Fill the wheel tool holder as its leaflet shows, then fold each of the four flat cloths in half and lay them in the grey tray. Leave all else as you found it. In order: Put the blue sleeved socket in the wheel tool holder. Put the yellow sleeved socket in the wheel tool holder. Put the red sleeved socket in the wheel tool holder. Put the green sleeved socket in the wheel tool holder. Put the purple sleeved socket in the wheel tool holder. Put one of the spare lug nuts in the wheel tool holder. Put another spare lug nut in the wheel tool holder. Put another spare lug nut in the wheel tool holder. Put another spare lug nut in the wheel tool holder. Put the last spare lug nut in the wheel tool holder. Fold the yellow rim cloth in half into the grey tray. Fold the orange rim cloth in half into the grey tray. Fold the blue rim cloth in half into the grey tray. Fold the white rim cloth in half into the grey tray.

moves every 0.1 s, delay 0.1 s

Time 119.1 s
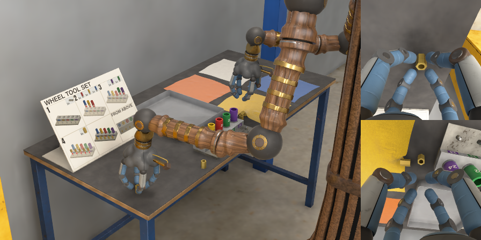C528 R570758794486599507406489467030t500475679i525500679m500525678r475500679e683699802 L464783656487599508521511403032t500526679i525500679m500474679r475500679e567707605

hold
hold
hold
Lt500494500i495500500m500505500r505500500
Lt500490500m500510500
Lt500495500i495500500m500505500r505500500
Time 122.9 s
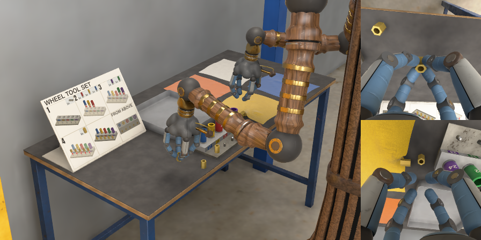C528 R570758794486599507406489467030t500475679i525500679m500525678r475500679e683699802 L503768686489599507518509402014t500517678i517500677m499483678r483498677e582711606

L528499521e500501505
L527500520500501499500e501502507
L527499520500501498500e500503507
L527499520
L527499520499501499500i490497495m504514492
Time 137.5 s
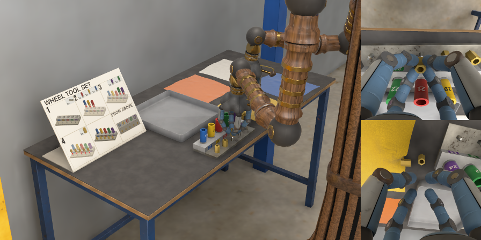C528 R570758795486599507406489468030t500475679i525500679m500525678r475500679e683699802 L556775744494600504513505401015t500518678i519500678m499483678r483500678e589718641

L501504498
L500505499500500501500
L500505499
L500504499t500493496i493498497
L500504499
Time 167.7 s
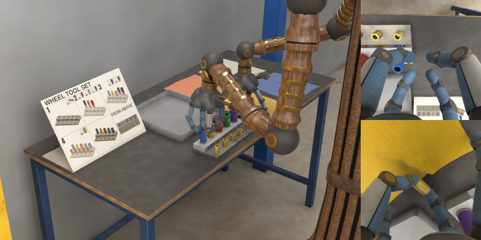C528 R573780807501600502447502415022t500481679i616500677m500522679r384500677e674688816 L525755712492600504514505401036t500528679i528500679m500472679r472500679e584716625

hold
hold
R501498500 L502499503
R501497501 L505498508
R502496502 L508497513
R502495502 L510497518
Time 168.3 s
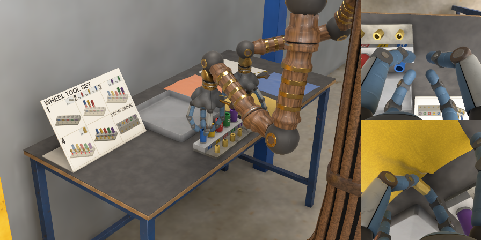C528 R573779807501600502447502415022t500481679i616500677m500522679r384500677e674688816 L526755714492600504514505401036t500528679i528500679m500472679r472500679e585717627

R503494503497500502500 L513496523502500499500
R503493504493500505500 L514495527503500497500
R504492504490500507500 L515495528505500496500
R505492504488500508500 L516496528506499495500
R504493505487500508500 L515496527507499494500
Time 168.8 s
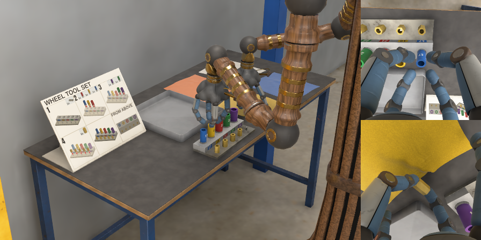C528 R574776809495600493447491416022t500481679i616500677m500522679r384500677e680687816 L533753728496600508514508401036t500528679i528500679m500472679r472500679e587718638

R503493505486500508500 L514495527508499494500
R503493505487500508500 L514495527507500494500
R505494505487500508500 L514496527507500494500
R505494506487500508500 L514495527507499494500
R505495506487500508500 L514495526507499494500
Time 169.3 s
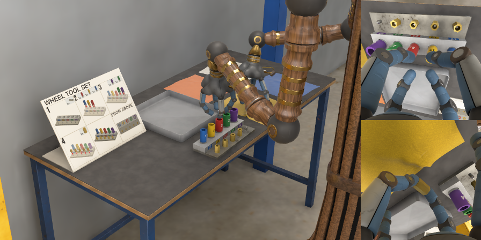C528 R575773812480593469451463421022t500481679i616500677m500522679r384500677e690688814 L541751744507598520517519403036t500528679i528500679m500472679r472500679e589718647

R505496506487500508500 L515496527507499494500
R505496506487501508500 L514496527508500494500
R504496506487501508500 L514496527508500494500
R505497506488500508500 L514497527507499494500
R505497505490500508500 L514498527507499494500
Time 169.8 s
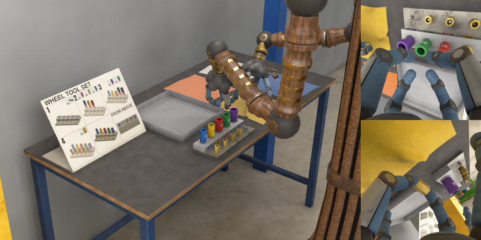C528 R577770815467578447458437434021t500481679i616500677m500522679r384500677e693691809 L549749761517593533521529407036t500528679i528500679m500472679r472500679e591718655

R504498504491500506500 L514499527508499494500
R503498503493500504500 L514500526507499494500
R501498501495500503500 L514500527507500494500
L514501527508500494500
L514501527508499494500e506499512
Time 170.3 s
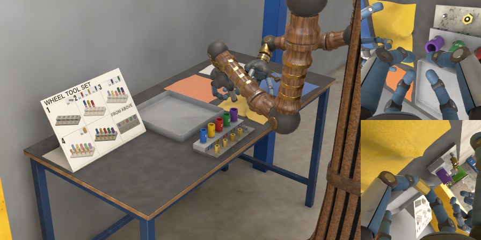C528 R579769817459565436465424445021t500481679i616500677m500522679r384500677e691693807 L556748775526586543525537411036t500528679i528500679m500472679r472500679e592717661

R501499498 L515501527507499494500
L516501527506499495500
L514502527504499497500
L514504528
L514507527501500500500
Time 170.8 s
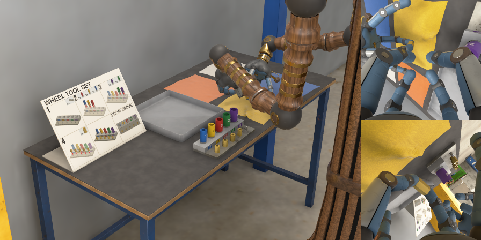C528 R579769818459564436465423446021t500481679i616500677m500522679r384500677e691693807 L565749794534577554531545416036t500528679i528500679m500472679r472500679e595716669

L514510524
L511513518
L509514512
L507511508
R500499498 L505508504
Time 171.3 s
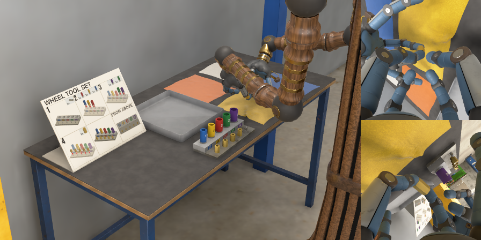C528 R579769818459564436465424446021t500481679i616500677m500522679r384500677e691693807 L572756806535577554531545416036t500528679i528500679m500472679r472500679e597714677

L502504501
hold
hold
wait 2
L501500499
L502502500
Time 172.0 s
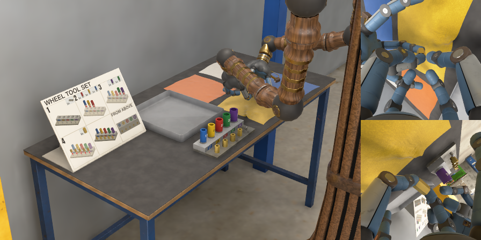C528 R579769818459564436465423446021t500481679i616500677m500522679r384500677e691693807 L573758808535577554531545416036t500528679i528500679m500472679r472500679e597714678

L502503502
L502505503
L503506503
L504507504
L504507505
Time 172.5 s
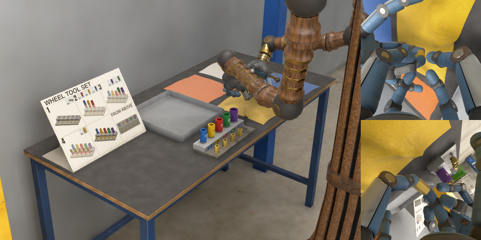C528 R579769818459564436465424446021t500481679i616500677m500522679r384500677e691693807 L574761810535577554531545416036t500528679i528500679m500472679r472500679e598713679

L504507505
L504507504
L504507504
L503506503
L503505502
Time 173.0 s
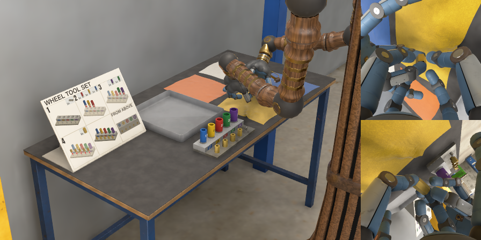C528 R579769818459564436465424446021t500481679i616500677m500522679r384500677e691693807 L576765813535576554531545416036t500528679i528500679m500472679r472500679e598713681

L502503502
L502502501
hold
hold
hold
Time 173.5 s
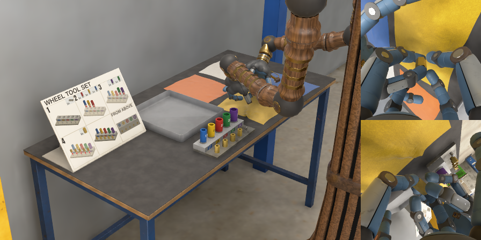C528 R579769818459564436465424446021t500481679i616500677m500522679r384500677e691693807 L577767815534577554531545416036t500528679i528500679m500472679r472500679e598712682

hold
Lt500498500i497500500m500502500r503500500
Lt500492500i491500500m500508500r509500500
Lt500489500i488500500m500512500r512500500
Lt500498499i496500498m500504498r504500498
Lt500495497i490500495m500509495r509500495
Lt500492495i487500492m500512493r513500492
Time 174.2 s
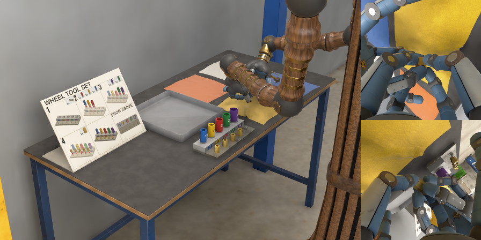C528 R579769818459564435465423446021t500481679i616500677m500522679r384500677e691693807 L577767815534577554531545416020t500520678i519500679m500481678r481500678e598712682

Lt500490496i485500493m500513494r514500493
hold
hold
Lr513501493
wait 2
Rt500503498m500495498
Rt500501500m500499500
Rt500499500m500501500
Rt500498500m500502500
Rt500498499m500502499
Rt500497500m500503500
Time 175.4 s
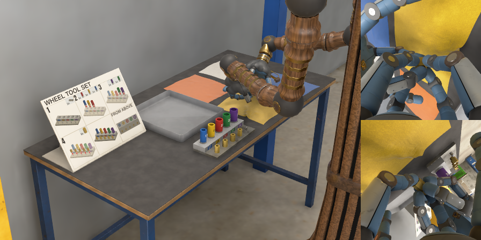C528 R579769818459564436465423446025t500479679i616500677m500524679r384500677e691693807 L577767815535577554531545416015t500518678i517500678m499483677r483500677e598712682

Rt500491500i512500493m500508500r488500493
Rt500487500i517500491m500511500r483500491
Ri517500490m500507500r480500488
Ri516500489m500504500r484500489
Ri513500490r488500490
